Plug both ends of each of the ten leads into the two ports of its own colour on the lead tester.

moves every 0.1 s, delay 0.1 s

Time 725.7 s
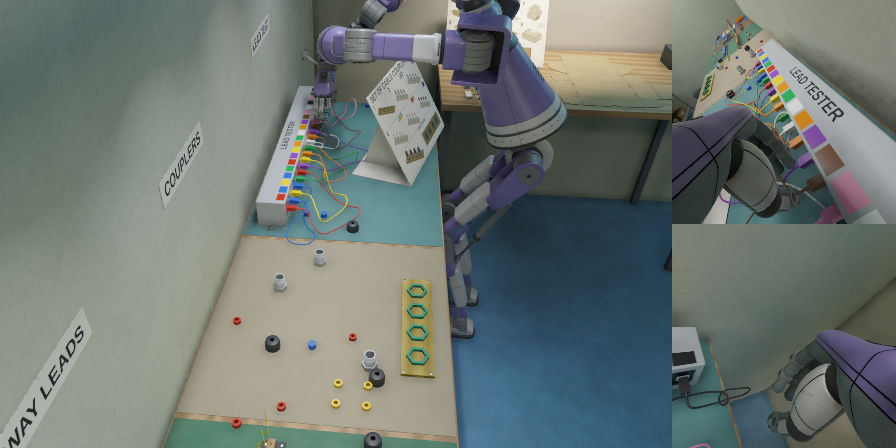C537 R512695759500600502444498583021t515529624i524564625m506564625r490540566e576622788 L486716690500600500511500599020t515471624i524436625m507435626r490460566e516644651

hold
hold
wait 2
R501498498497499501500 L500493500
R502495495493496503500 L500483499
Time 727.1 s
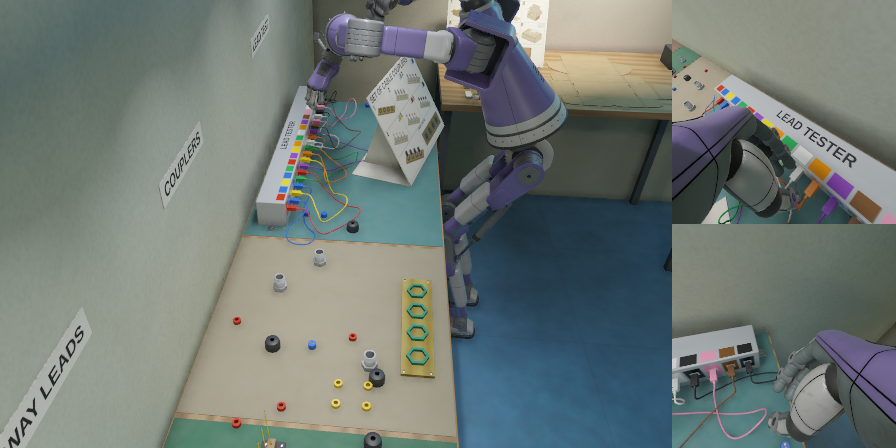C537 R518691750494587452428530562021t515529624i524564625m506564625r490540566e601630801 L482698669493596526558482580020t515471624i524436625m506435625r490460566e521628603

R500500500 L491494453516530501500e547514419
L491495453516530499500e550518432
L490494454516529498500e547516447
L490495456516528497500
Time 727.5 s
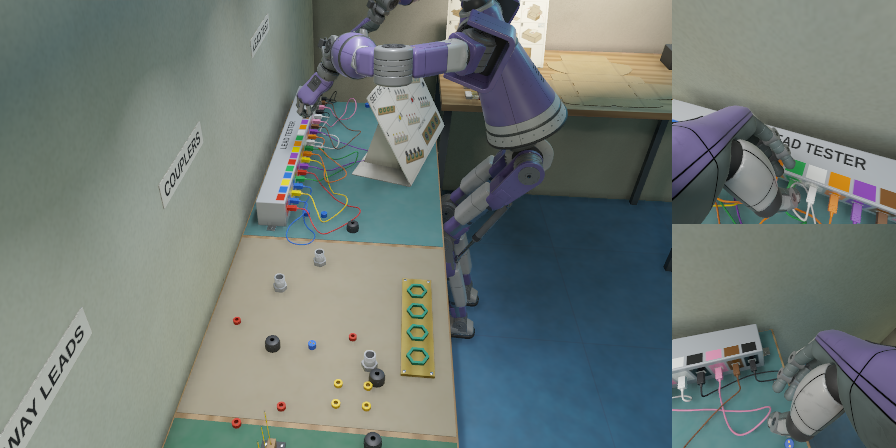C537 R518691750494587451427530562021t515529624i524564625m506564625r490540566e601631801 L479695651509587548585468543020t515471624i524436625m506435625r490460566e540634575

L488495458515528495500
L488496458514528494500
L488495460513528493500
L489495460513528492500
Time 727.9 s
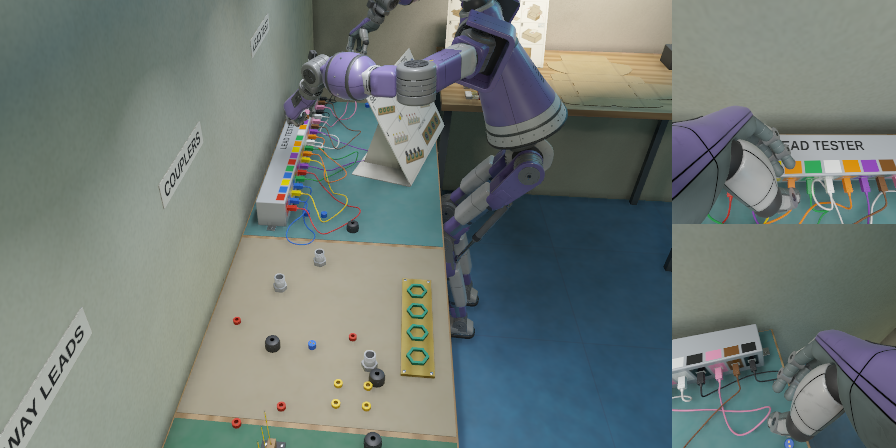C537 R518691750494587451427530562021t515529624i524564625m506564625r490540566e601631801 L475693634535575556590457501020t515471624i524436625m506436625r490460566e545639570

L491495467511525492500
L494496478508518494500
L496497488504511497500
hold
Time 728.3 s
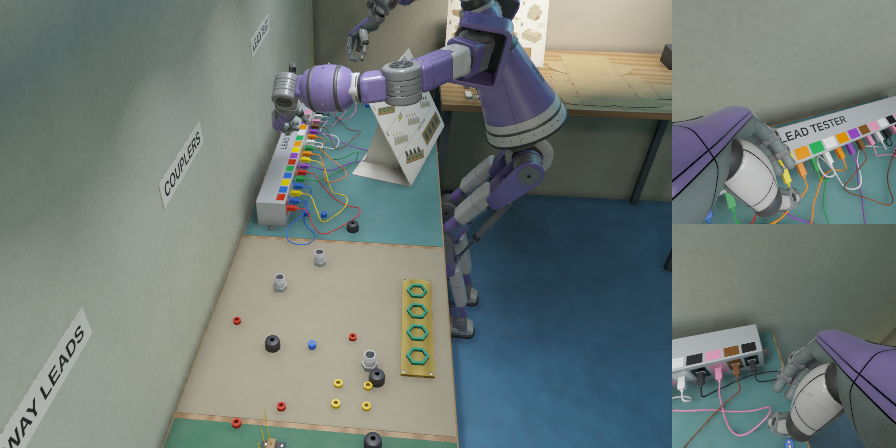C537 R518691750494587452427530562021t515529624i524564625m506564625r490540566e601631801 L472691622559562552580450467020t515471624i524436625m506436625r490460566e536641578

L500500499500501500500
hold
hold
hold
L500500500 B495500500
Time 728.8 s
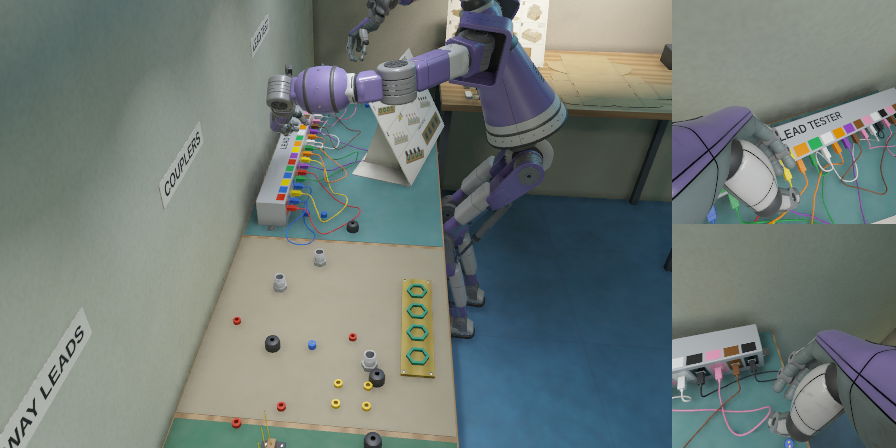C537 R518691750494587452427530562021t515529624i524564625m506564625r490540566e601630801 L472691621560562551580450466020t515471624i524436625m506436625r490460566e535641579

B484499501
B469498502
B455496502
B445496502
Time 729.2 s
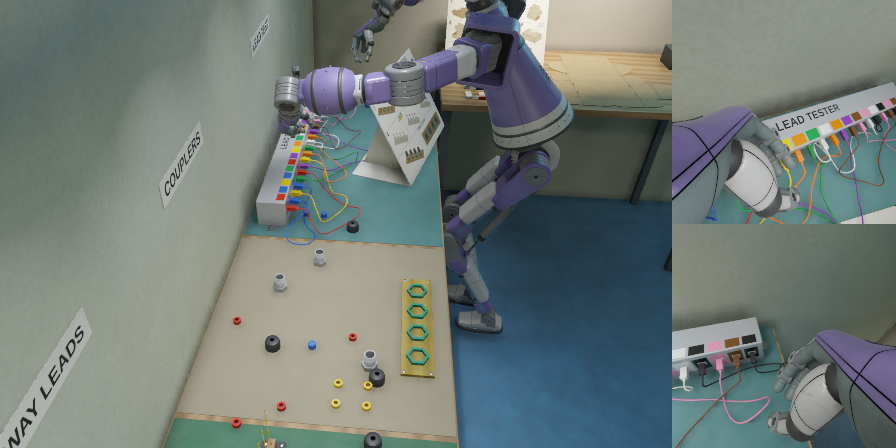C537 R528691747495587451427530562021t515529624i524564625m506564625r490540566e611630798 L483691618560562551580450466020t515471624i524436625m506436625r490460566e546641576

B439495503
B436495503
B438495503
B444496502
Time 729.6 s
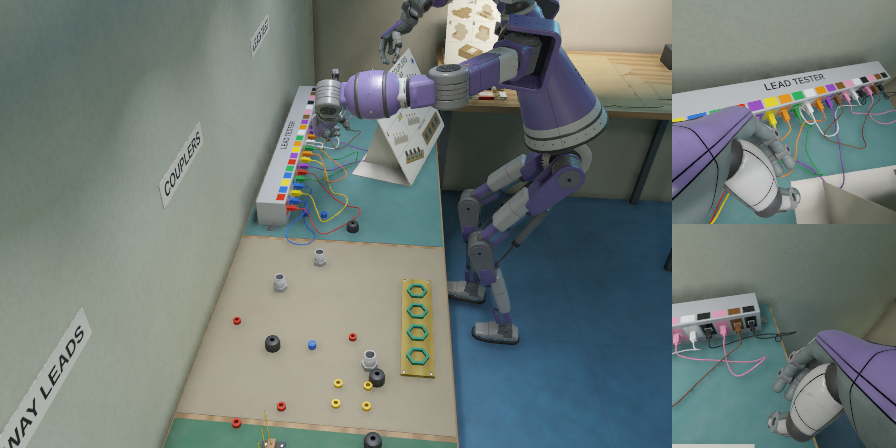C537 R553691741495587451427530561021t515529624i524564625m506564625r490540566e635631793 L509691612560562551580450467020t515471624i524436625m506436625r490460566e572641570

B454497502
B467498502
B483499501
hold
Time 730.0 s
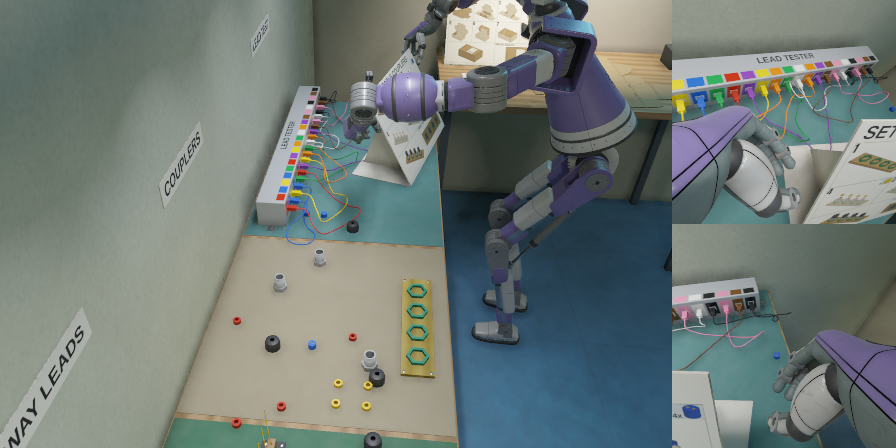C537 R568691738494587451426529561021t515529624i524564625m506564625r490540566e649631790 L524690608559562552580451467020t515471624i524436625m506436625r490460566e588641567

hold
hold
hold
hold
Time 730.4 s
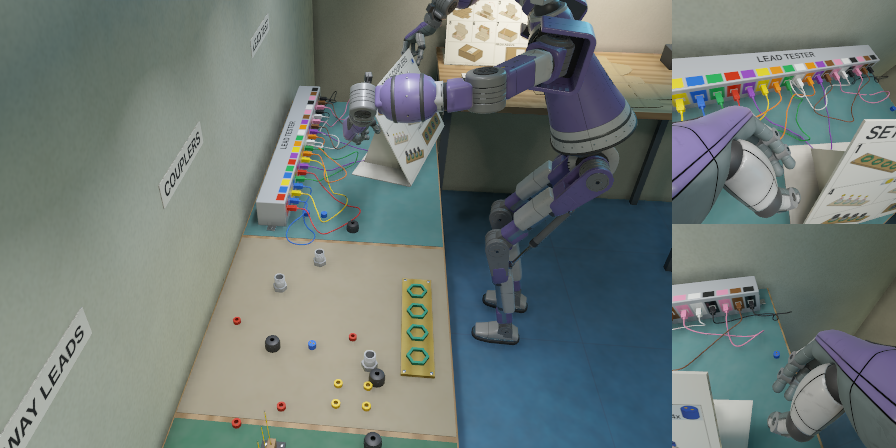C537 R567691738495587451426530561021t515529624i524564625m506564625r490540566e649631790 L523691608559562552580450467020t515471624i524436625m506436625r490460566e587641567

hold
hold
R500498498497499500500t500497500i500504500m500504500 L499498507t500504500i500496500m500496500
R502495496492497501500t500495500i500505500m500505500 L500497514t500505500i500495500m500495500
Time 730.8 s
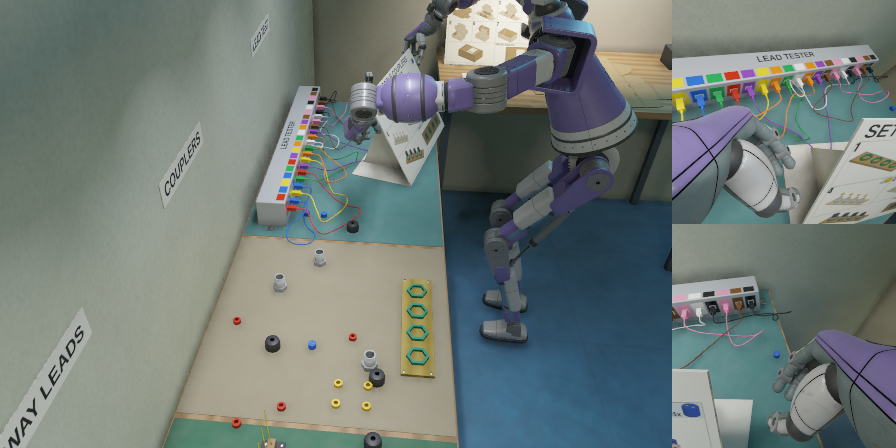C537 R567691738495587450426530560022t515528624i524565625m506565625r490540566e649631790 L523691609559562552580450467021t515471624i524435625m506435625r490460566e587641567

R506495493483493500500t500496500 L505501522501499500500
R509497491476491499500 L511507524
R509503484476491499500 L511510518
R507509478482494500500 L508507509
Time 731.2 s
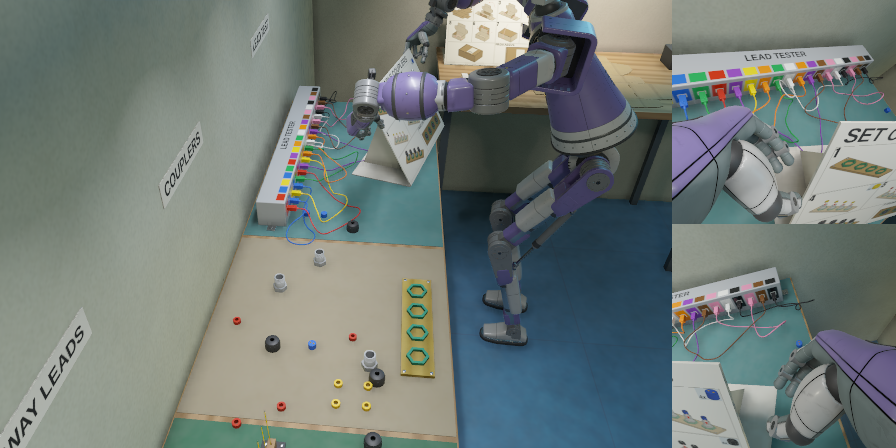C537 R570689733502570428421545542030t515525624i524569625m506569625r490540566e656635792 L526692618559561552580451467030t515476624i524431625m507431625r490460566e589641565

R504511479490497500500 L504505503
R502509485
R501505493
R501502498
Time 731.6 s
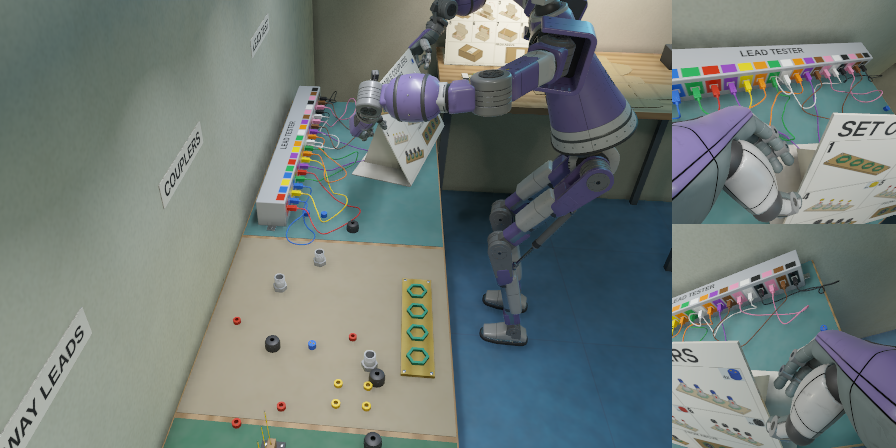C537 R571693726504563423420548535030t515525624i524569625m506569625r490540566e654637792 L527693619559561553580450467030t515476624i524431625m507431625r490460566e589642565

hold
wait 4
R499500501
hold
hold
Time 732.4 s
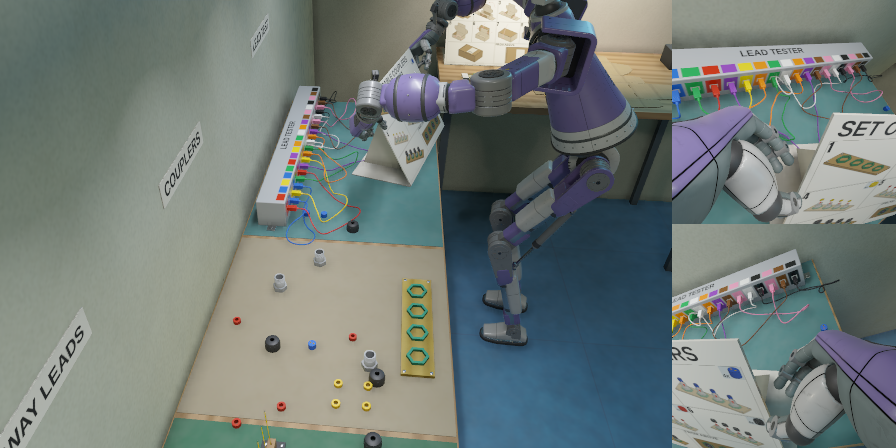C537 R571693726504563423420548535030t515525624i524569625m506569625r490540566e654637792 L527693619559561553580450467030t515476624i524431625m507431625r490460566e589642565

hold
R501502498499499499500 L501501502
R501504496 L503503504
R502507494499499499500 L506506506500501499500
R502510491498499499500 L508508507
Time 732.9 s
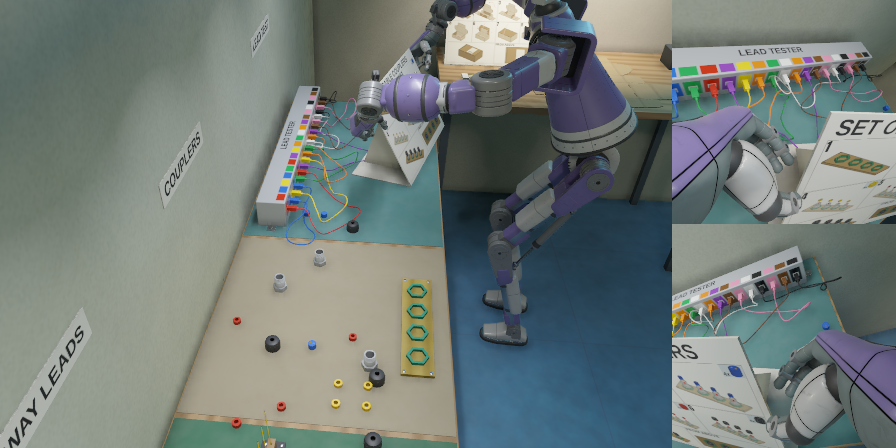C537 R572694725505562422420549534030t515525624i524569625m506569625r490540566e653638792 L529695620560561552580450467030t515476624i524431625m507431625r490460566e590642565

R502511489 L509509508
R502511488e490499497 L509510509
R502510487 L510510509
R501510487 L510510509
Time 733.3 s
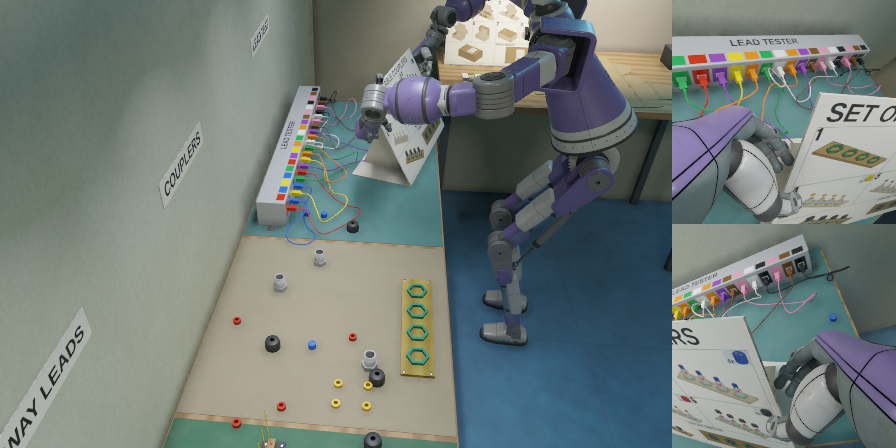C537 R573698720506561421420550533030t515525624i524569625m506569625r490540566e650638791 L533699623560561552580450467030t515476624i524431625m507431625r490460566e591643563

R501510487 L509510508
R501509488 L508509508
R501507491 L507507506
R500505494 L505505504
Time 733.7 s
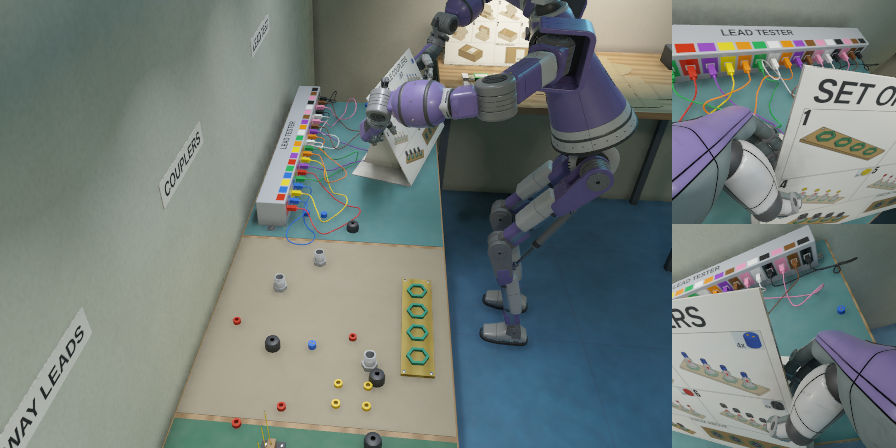C537 R573702715506561421420550533030t515525624i524569625m506569625r490540566e646639790 L536702627560561552580450467030t515476624i524431625m507431625r490460566e592644562

hold
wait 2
Rt500502500i500498500m500497500 Lt500498500i500502500m500503500
Rt500505500i500496500m500495500 Lt500495500i500504500m500505500
Lm500505500
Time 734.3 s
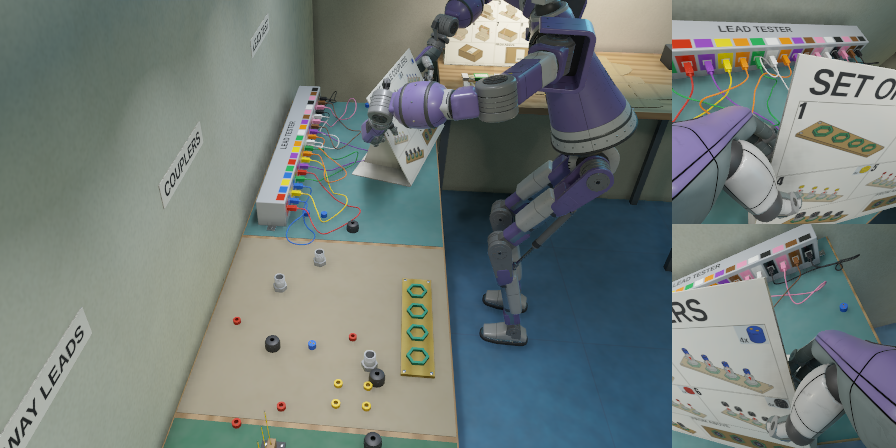C537 R573703714506561421420550533028t515525624i524568625m506568625r490540566e646639790 L537703627560561552580450467028t515475624i524432625m506432625r490460566e593644562

Rt500504500i500496500m500495500 Lt500496500i500504500m500506500
Rt500503500i500496500m500495500 Lt500497500i500504500m500505500
Rt500503500i500496500m500495500 Lt500497500i500504500m500506499
Rt500503500i500496500m500495500 Lt500497500i500504500m500506499
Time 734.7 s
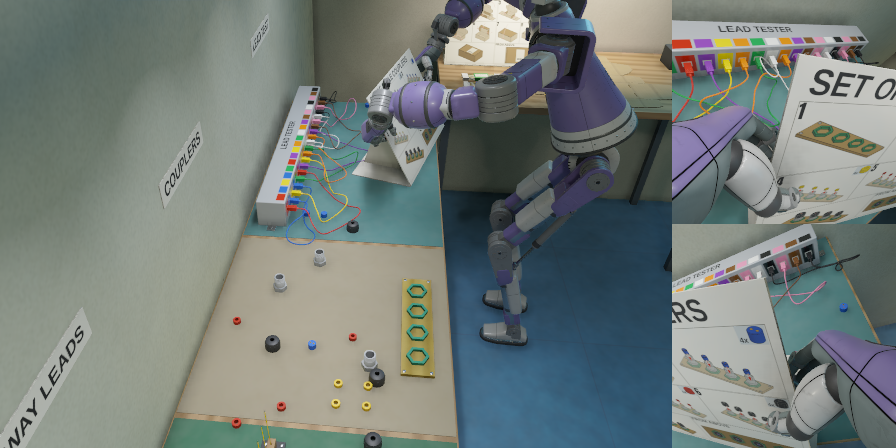C537 R573703714506561421420550533017t515530624i524563625m506561625r490540566e646639790 L537703627560561552580450467017t515470624i524437625m506439626r490460566e593644562

Rt500503500i499496500m500495500 Lt500497500i500504500m500505500
Rt500504500i499496500m500495500 Lt500496500i500504500m500504500
Ri500496500m500495500 Li500505500m500504500
Rt500504500i500496500m500495500 Lt500496500i500505500m500505500
